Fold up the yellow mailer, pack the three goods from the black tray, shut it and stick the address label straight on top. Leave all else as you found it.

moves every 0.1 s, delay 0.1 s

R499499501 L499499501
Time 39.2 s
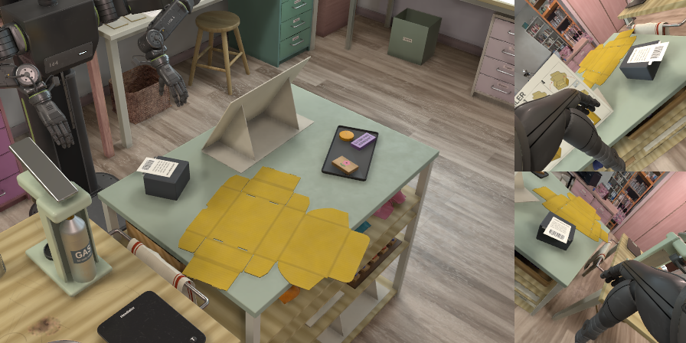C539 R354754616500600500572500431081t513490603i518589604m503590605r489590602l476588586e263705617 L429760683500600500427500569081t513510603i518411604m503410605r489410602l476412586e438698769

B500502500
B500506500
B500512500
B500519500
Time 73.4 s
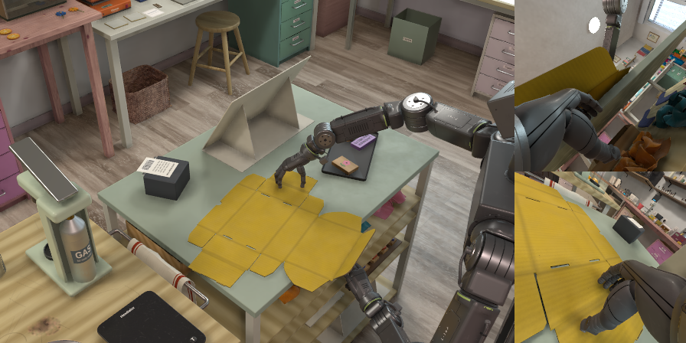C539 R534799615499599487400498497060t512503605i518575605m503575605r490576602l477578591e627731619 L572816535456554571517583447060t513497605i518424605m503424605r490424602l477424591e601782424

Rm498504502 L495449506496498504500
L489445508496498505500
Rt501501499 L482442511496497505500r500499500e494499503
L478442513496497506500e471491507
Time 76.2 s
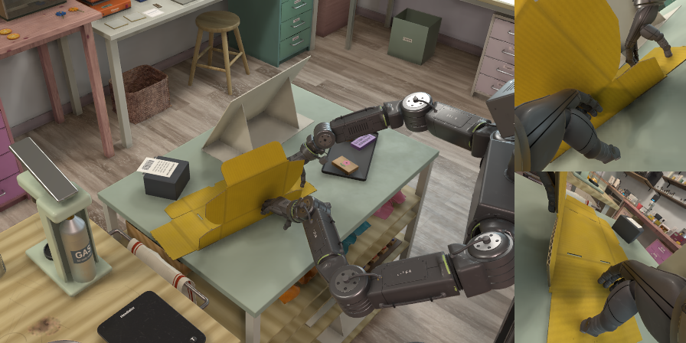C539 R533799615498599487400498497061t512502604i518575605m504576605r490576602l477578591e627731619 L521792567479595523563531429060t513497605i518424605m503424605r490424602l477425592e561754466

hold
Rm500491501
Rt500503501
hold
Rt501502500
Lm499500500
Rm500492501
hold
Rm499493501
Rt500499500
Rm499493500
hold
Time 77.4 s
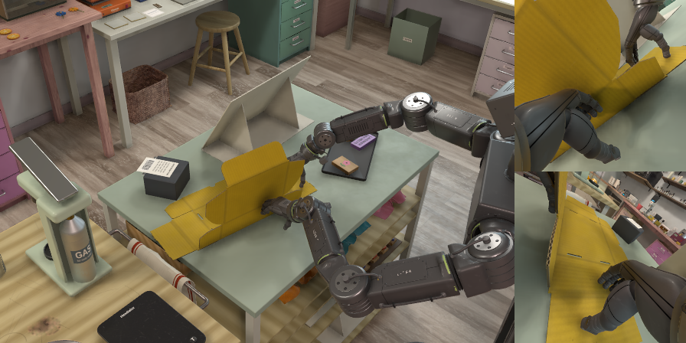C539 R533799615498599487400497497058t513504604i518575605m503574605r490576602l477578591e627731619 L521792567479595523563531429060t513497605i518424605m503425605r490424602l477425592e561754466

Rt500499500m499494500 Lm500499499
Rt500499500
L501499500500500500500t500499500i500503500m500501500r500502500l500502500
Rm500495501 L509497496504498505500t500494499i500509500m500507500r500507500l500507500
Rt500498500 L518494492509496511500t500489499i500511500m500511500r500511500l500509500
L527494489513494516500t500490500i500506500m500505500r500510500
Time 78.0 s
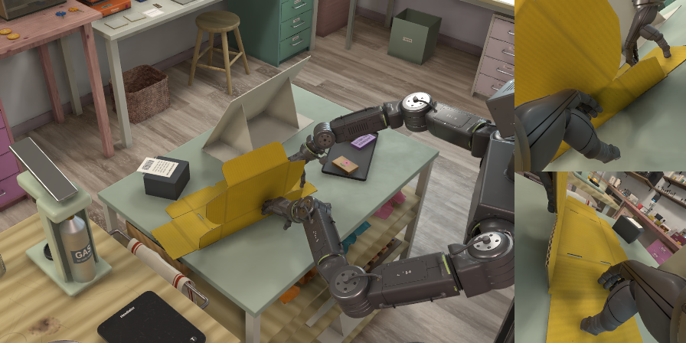C539 R533799615498599487400498497059t512503604i518575605m503574605r490576602l477578591e627731619 L522792567478595523563532429055t513495605i518428605m503428605r490426602l478428593e561754466

Rt500499500m500497502 L532496487514493519500t500495500i500505500m500504500r500505500l499501499e523538477
L534502487513490520500t500501500i500500501m501500500r500502500l499500500e529541482
Rm500499502 L534507487512488520500t500495500i500504500m500502500
L529509489509489517500t501486498i500508499m500504499
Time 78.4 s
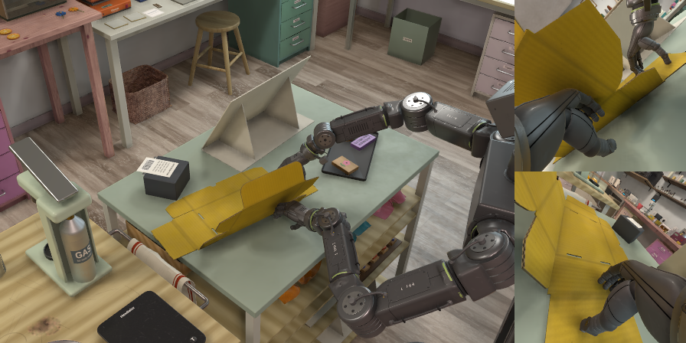C539 R533799615498599487400498497059t513502604i518575605m503573605r490576602l477578591e627731619 L530791563460585533560552439039t513487604i518435605m503436605r490435602l477434592e568765459

Rt500501500m500500502 L522509492507491513500t501480496i500511498m500506499
L514506495t500502500i500498500m500499500
Lm500497501
Rm500501501
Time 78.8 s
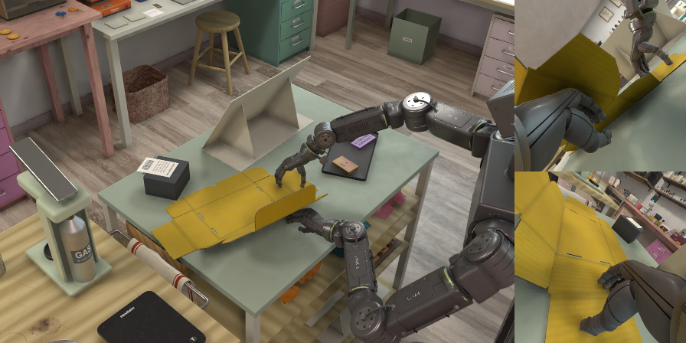C539 R534799615498599487400498497059t513503604i518575605m503573605r490576602l477578591e627731619 L537793560444575535557566451019t513473602i518443604m503440604r490435602l476434592e576774457

hold
Rm499502501
hold
Rm499503502 L501500499t500502500i500498500m500498500r500499500l500498500
R502505498 L506500494501502500500t500507500i500493500m500492500r500493500l501495500
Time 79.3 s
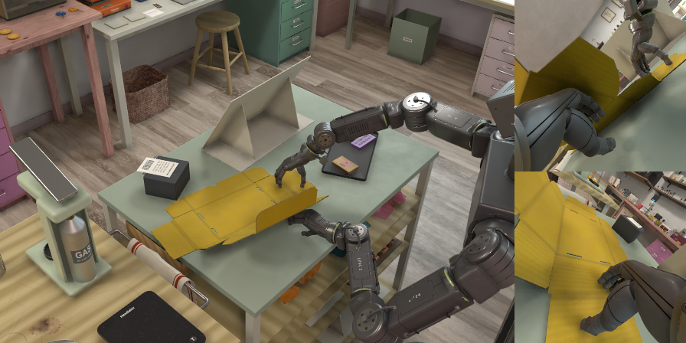C539 R534799615498599487400498497059t512503604i518575605m503574605r490576602l477578591e627731619 L537793560443574535556567451035t513485604i518436605m503437605r490435602l476434592e577775457

R503504498 L512500488502505500500m500492500
R505504496m500504502 L517500483503507500500l501496500
R508504493499500498500 L520501481503508500500m500498500l500497500
R513505488m500504502 L521501480503509500500e503497470
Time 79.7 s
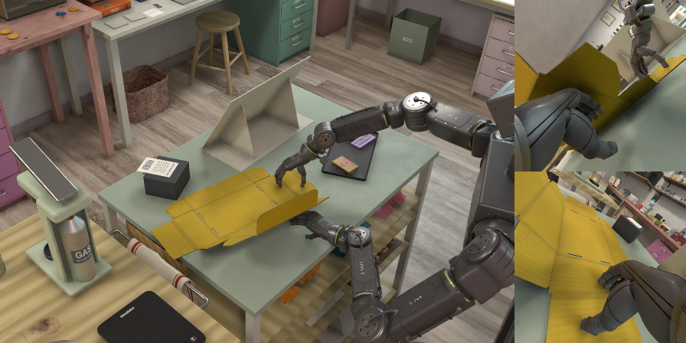C539 R534799615498599487400498497059t512503604i518575605m503575605r490576602l477578591e627730620 L540793557444573538554568450048t513491604i518430605m503430605r490429602l477429592e577776453

R517505484 L521500480503509500500e503495469
R520505482 L521499479503509500500e503494469
R521505480m500497501e507487506 L520498478503509500500
R522505481m500495500 L519495477504511500500
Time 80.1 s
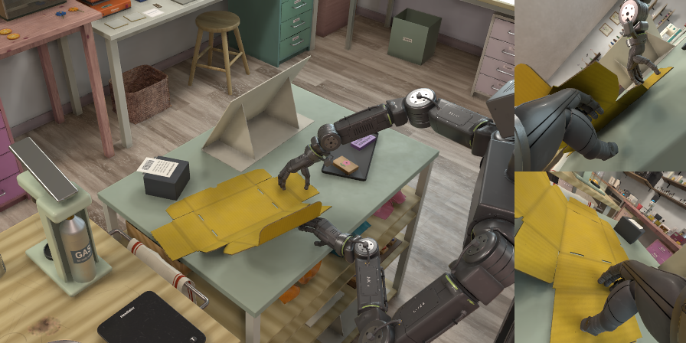C539 R537799611498599486400498498063t512503604i518575605m503581606r490576602l477578591e630728622 L547793551448572546550569448049t513491604i518430605m503429605r490429602l477427592e578775443

R523505480m501493500 L517492476504512500500
R523505480m501493500 L515489475504513500500
R523504480m501493501 L515488474504513500500
R522504481m500493501 L515487474505513500500
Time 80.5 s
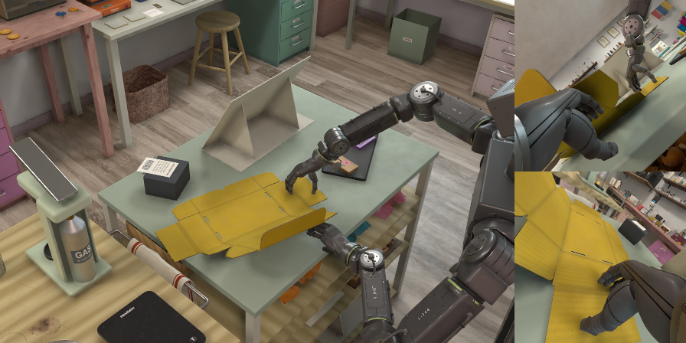C539 R543799606498599486400498498062t513503604i518575605m503579605r490576602l477578591e633724624 L552791544454570555543572445049t513491604i518430605m503429605r490429602l477427592e580771432

R520504483 L514487474505513500500
R515504487m500495501 L512488477504512500500
R510504491 L510490481503510500500
L507494488502506500500
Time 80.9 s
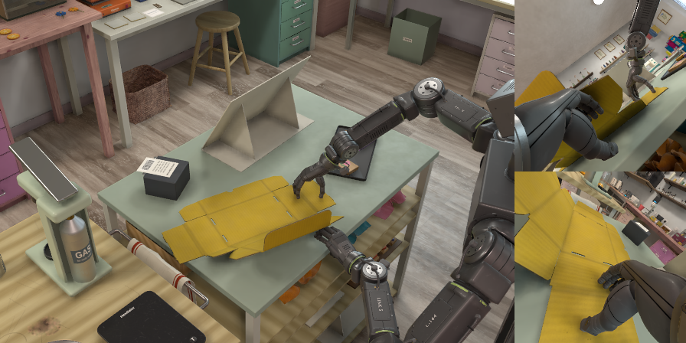C539 R548799601498599486400498498059t513503604i518575605m503575605r490576602l477578591e636722626 L557787536462567564535574443049t513491604i518430605m503429605r490429602l477427592e582766421

hold
Rm500499501
hold
Rm500500501
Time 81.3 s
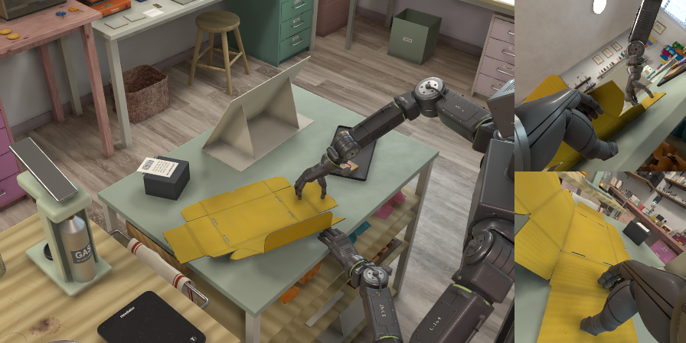C539 R549799601499599486400498497059t513503604i518575605m504574605r490576602l477578591e637722626 L558785534465566567532575443049t513491604i518430605m503429605r490429602l477427592e584763417

hold
R503505498 L499500500t500502500i500498500m500499500r500499500l500499500
R503506498500500499500m499501501 L491504500499495501500t500506500i500495500m500495500r500495500l500497499
R503508498 L482508501497490502500l500497499e495505509
R502510499500500500500 L479510501497489503500t500504500m500495500l500497499e494506511
R502511499499500500500m500501501 L482509501497490503500l500499500
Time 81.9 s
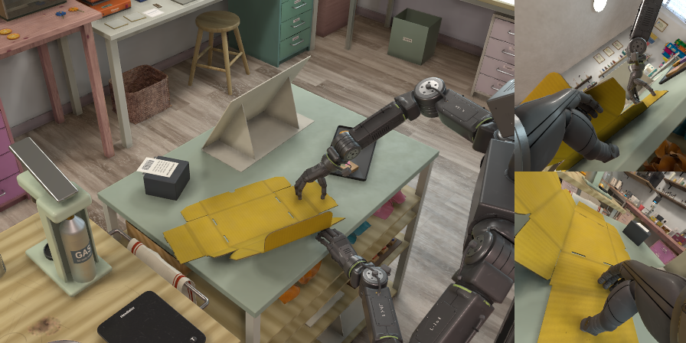C539 R549799600498599486400498497059t513503604i518575605m503574605r490576602l477578591e637722626 L556786533462566565534575443057t513496604i518426605m503426605r490425603l477425591e584764418

R502511499499500500500m500502501 L486502504497493501500l500499500
Rm500503501 L490493508497496500500
L489481517495499498500m500501500
Rm500504501 L486471526493501496500
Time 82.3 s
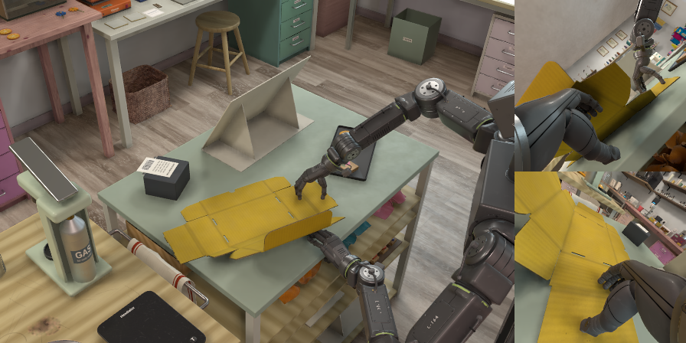C539 R549799600497599486400497498059t512502604i518575605m503573605r490576602l477578591e637722626 L551788534455567559538574444060t513497604i518425605m503424605r490424602l477423591e581765421

L482465534491502495500
Rm500505501 L480465540489503494500
Rt501502501 L478469544489503493500
Rm500506501 L477475547488503493500e461465550
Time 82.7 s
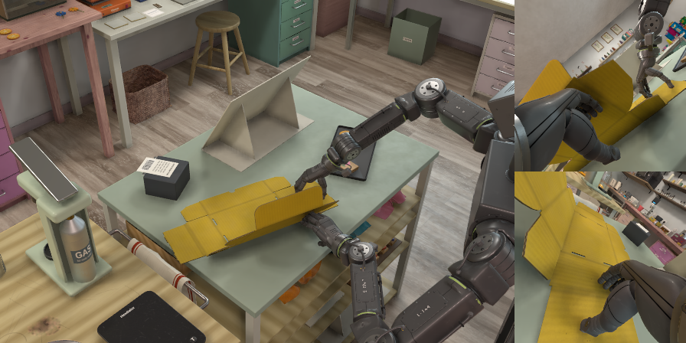C539 R549799600497599486400497498060t512502604i518575605m503573605r490576602l477578591e637722626 L546779543459574554540568438060t513497604i518425605m503425605r490424602l477423591e571759430

L477482547488503493500m501499500e466465552
Re498502499 L477488547488503493500e472466552
Rm500507501 L478497543489504493500e479470548
L480506539489505493500e484473544
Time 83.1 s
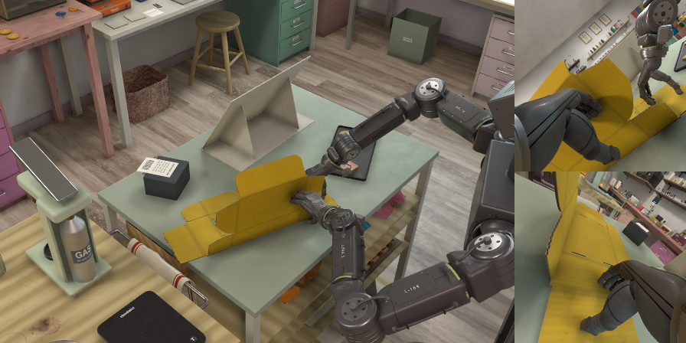C539 R549799600498599486400498498059t512503605i518575605m503574605r490576602l477578591e636722626 L539773557466583545542556429060t513497604i518425605m504426605r490424602l477423591e560749445

L484513533490506493500m500498499
Rm501508501 L487517526490507493500
L491513517m500498500
L495508510
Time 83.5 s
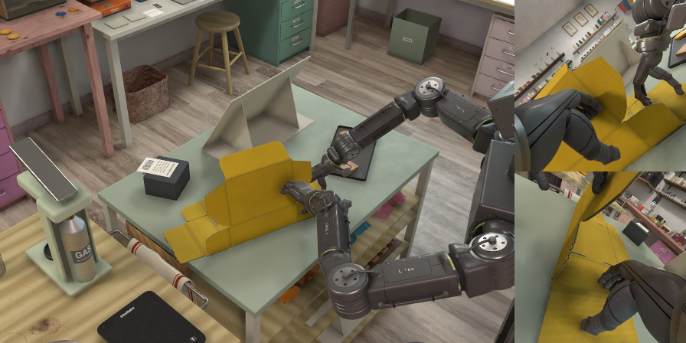C539 R549799600498599486400498498059t512503605i518575605m503574605r490576602l477578591e636721626 L534776568475589537542544421060t513497604i518425605m504424605r490424602l477423591e556741458

Rm500508501 Li500499500
hold
hold
hold
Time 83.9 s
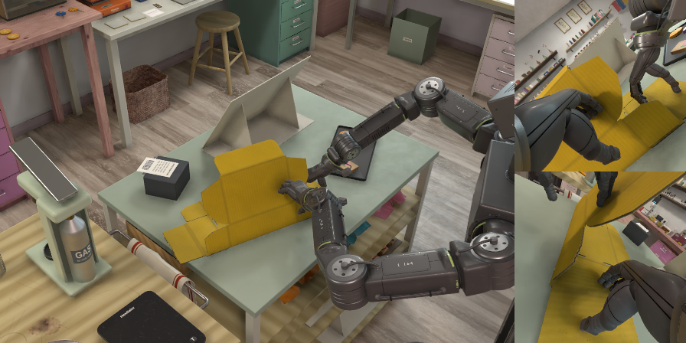C539 R549799600498599486400498498060t512503605i518575605m504576605r490576602l477578591e636722626 L533778570478591535540541418061t513497604i518425605m504424605r490424602l477423591e555740461

Rm500507501 L496511505496502497500i500499500m499500500
L492521510492504495500
L491528512489506493500
L491529511488506492500
Rt502502500 L493526507489505492500m500500501
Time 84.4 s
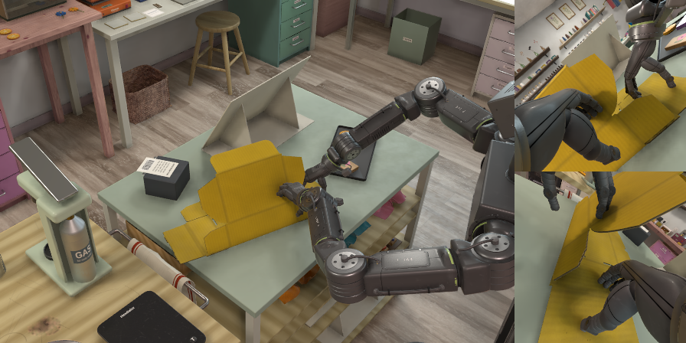C539 R549799600498599486400497498060t512503605i518575605m504576605r490576602l477578591e636722626 L532782572483594530539534415061t513497604i518425605m503424605r490424602l477423591e555737465

L494522505491503494500
Rm499506501 L496515503494502496500e501492515
Lm501500500e501495508
hold
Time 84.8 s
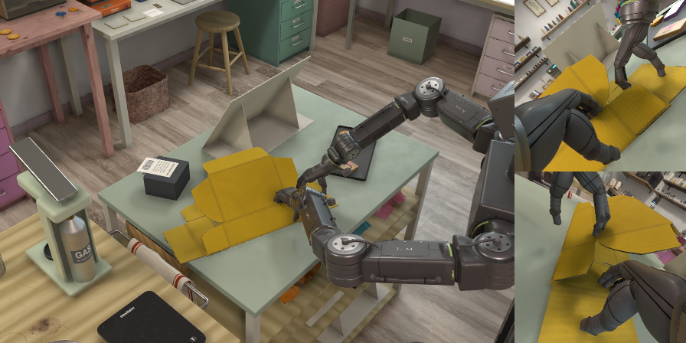C539 R549799600498599486400497498060t513503604i518575605m504577605r490576602l477578591e636722626 L530789574490597521537523410061t513497604i518424605m503423605r490424602l477423591e555734472

Rt502501500
Lm501502501
Rm499505501
R501511500t502501501m499504501 Li500501500m501502502
hold
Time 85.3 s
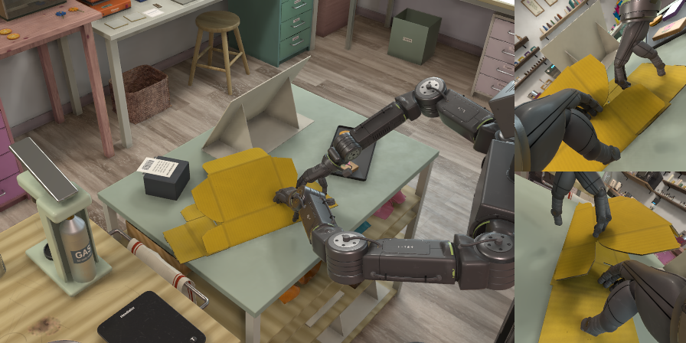C539 R549799600497599486400497497060t512503604i518575605m503577605r490576602l477578591e636722626 L530789574491597521537523410061t513497604i518424605m503423604r490424602l477423591e555733473

Lm501503502
Rt503500501m500504501
L501506499499499499500
L503505495501499500500i500499500
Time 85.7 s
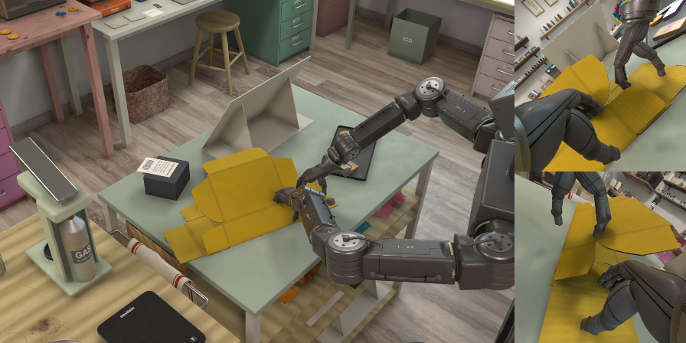C539 R549799600498599486400497497060t512503605i518575605m503577605r490576602l477578591e636721626 L530789574490597521537523410060t513497604i518425605m503424605r490424602l477423591e555733473

Rm500504501 L508503487506498504500
L515500478511498509500
Rm499504501 L519500472516496512500m501507500
Rt502501500 L522502469518493514500m501510500
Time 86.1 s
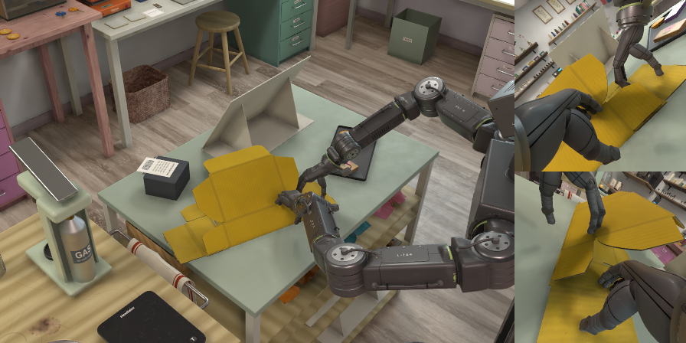C539 R549799601498599486400497497060t513502605i518575605m504575605r490576602l477578591e636721626 L533790570485595527537531412061t513497604i518424605m504422606r490424602l477423591e555737467

L520506470520491515500
L518511471519490515500m499499499
Rt502501500 L513511477515491512500m499497499
Rm498504501 L509508484510493508500
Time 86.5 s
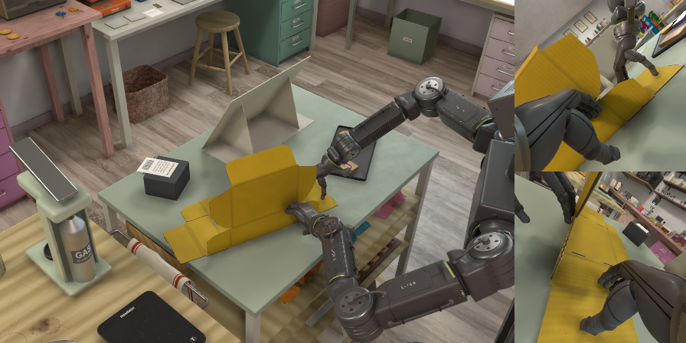C539 R549799600497599486400497497060t513503605i518575605m504576605r490576602l477578591e636721626 L538791562469584543537553424059t513497604i518424605m504427606r490424602l477423591e562756452

L504504491506496505500m500497500
hold
Rt502502500 Lm500499500
hold
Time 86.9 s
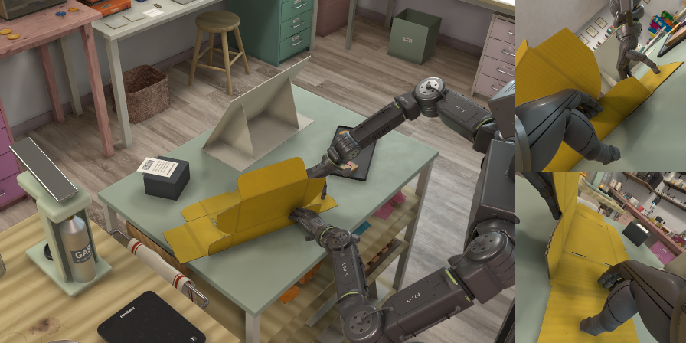C539 R549799600497599486400497497060t512502604i518575605m503576605r490576602l477578591e636721626 L540793559462579547538560429061t513497604i518424605m504424605r490424602l477423591e569765447

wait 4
L499501501
hold
Rt502503501
hold
hold
R502506500 L503501496
R502499500 L506500489
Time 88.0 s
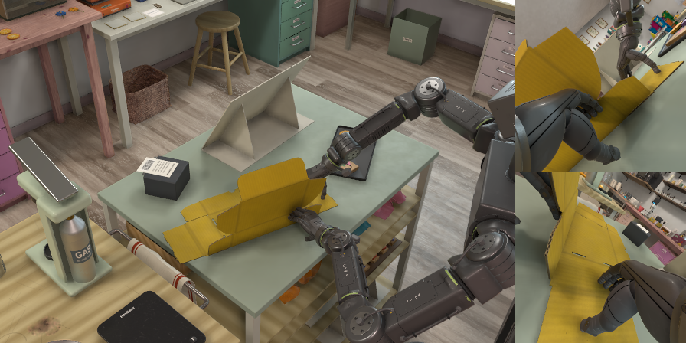C539 R549799600497599486400497497060t512503604i518575605m503576605r490576602l477578591e636721626 L540793559462579548537561430060t513497604i518424605m503424605r490424602l477423591e569766447

R502490500 L509498480e502495479
R502481499 L511495471
R502475498t500499500m500501500 L512492465
R502475497t499498500m501497499 L513490464
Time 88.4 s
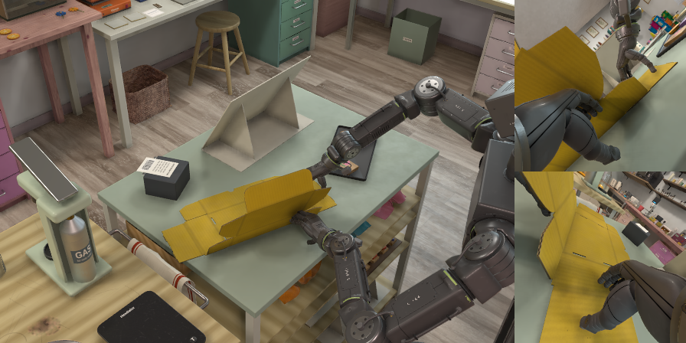C539 R549798601498599486400498497060t514505605i518575605m502579606r490576602l477578591e637720626 L541793554462579548538560430061t513497604i518424605m503424605r490424602l477423591e570765441

R502483498 L510492473
R501491499t499499500m501497499 L505496484
hold
hold
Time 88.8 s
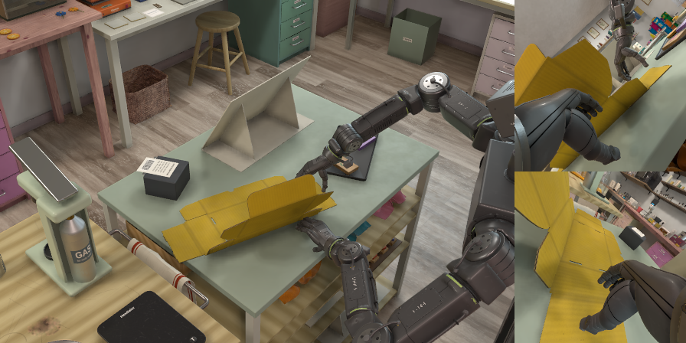C539 R549791600497599486400497498060t513503605i518575605m503577605r490576602l477578591e639718627 L544790545462579548538560430061t513497604i518424605m503424605r490424602l477423591e572762432

hold
hold
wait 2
R502500498 L501499499
L502499498
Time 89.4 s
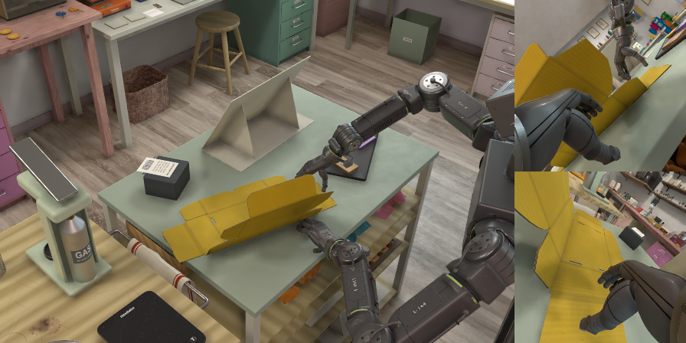C539 R549791601498599486400497498060t513503605i518575605m503576605r490576602l477578591e639718627 L544790544462579548538560430061t513497604i518424605m503424605r490424602l477423591e572762432

hold
hold
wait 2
Re499505500
Re504515502 Le500501501
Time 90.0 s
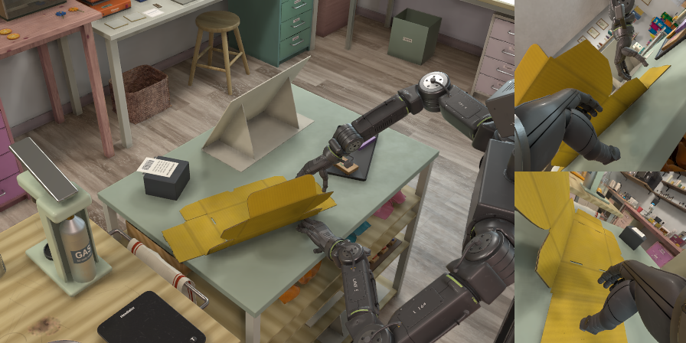C539 R550791600498599485400497498060t513503605i518575605m503576605r490576602l477578591e639718627 L545790544462579548538560430061t513497604i518424605m503424605r490424602l477423591e572762431

Re508526503
Re511534503
Re512536502
R501499500e511536500
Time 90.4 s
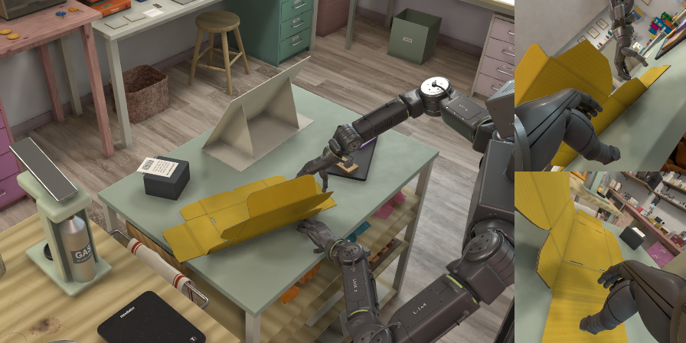C539 R550791600498599486400497497060t513503605i518575605m503576605r490576602l477578591e642724628 L545790544462579548538560430061t513497604i518424605m503424605r490424602l477423591e572762431

Re510536498
Re509537496
Re507536494
hold
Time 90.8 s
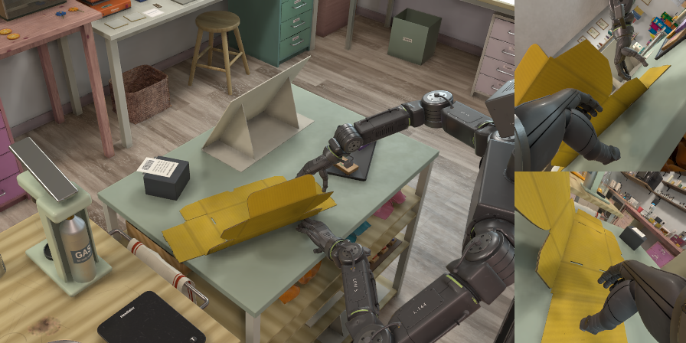C539 R550791600498599485400497497060t513503605i518575605m503576605r490576602l477578591e645735628 L545790544462579548538560430061t513497604i518424605m503424605r490424602l477423591e572762431

hold
hold
hold
hold
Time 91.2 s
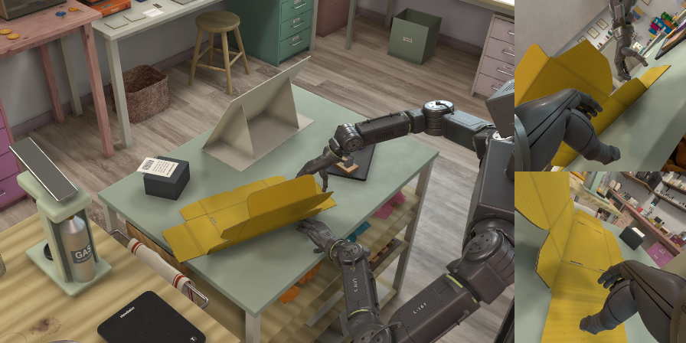C539 R550791600498599486400497497060t513503605i518575605m503576605r490576602l477578591e646741627 L545790544462579548538560430061t513497604i518424605m503424605r490424602l477423591e572762431

hold
B499505496
B497515486
B495529473
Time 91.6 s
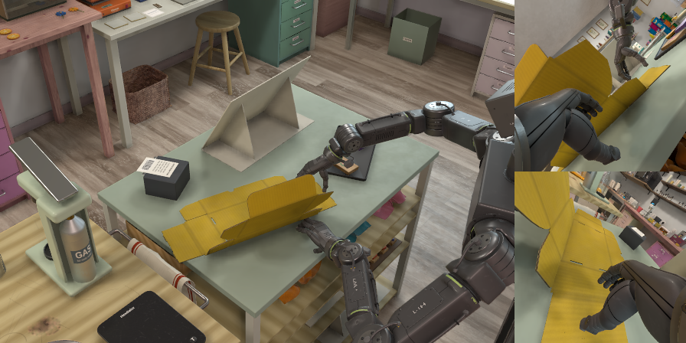C539 R550791600498599485400497498060t513503605i518575605m503576605r490576602l477578591e646741626 L545790544462579548537560429061t513497604i518424605m503424605r490424602l477423591e572762431

L500499496 B494542462
R500498496501500500500 B493553453
B492560447
B491562444
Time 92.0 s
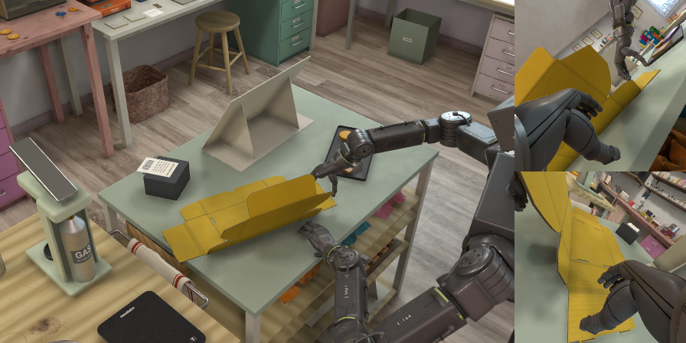C539 R558791595496599486401497510060t513503605i518575605m503576605r490576602l477578591e655741612 L546790540468579552528560426061t513497604i518424605m503424605r490424602l477423591e561762425

B492561445
B492557448
B493550454
B494540464
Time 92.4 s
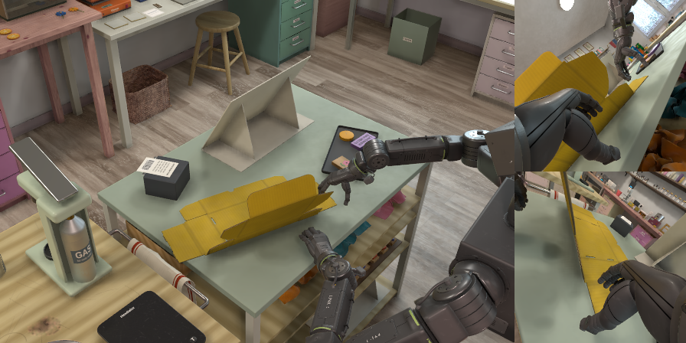C539 R566791586494599487403497526060t513503605i518575605m503576605r490576602l477578591e665741588 L546790534477579556516560422061t513497604i518424605m503424605r490424602l477423591e543762419

B496527476
B498513488
hold
hold
